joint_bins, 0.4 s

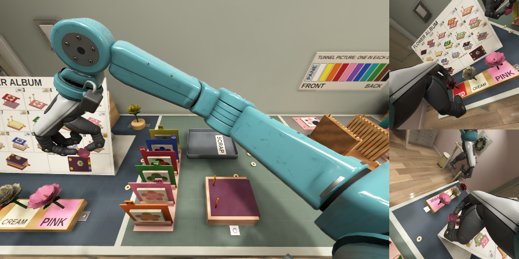R joints 101 4 -57 85 80 -88 0, 517 80 164, -1 -6 -100, 23 97 -6, 10, tips 17 28 106, 18 62 108, 6 44 71. L joints 85 79 -44 125 81 -81 31, 499 328 147, 0 0 -100, -98 22 0, 24, tips 16 -19 106, 17 -74 108, 6 -43 74. Torso joints 144. Base. Head -28 40. Camera 220 -40 404, 68 -36 -64, -47 -88 0

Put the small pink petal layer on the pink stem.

149 91 86 79 147 169 113 23 128 128 128 128 128 128 128 128 128 129 128 128 128 128 127 128 65 128 128 128 128 128 128 128 128 128 127 128 128 128 128 128
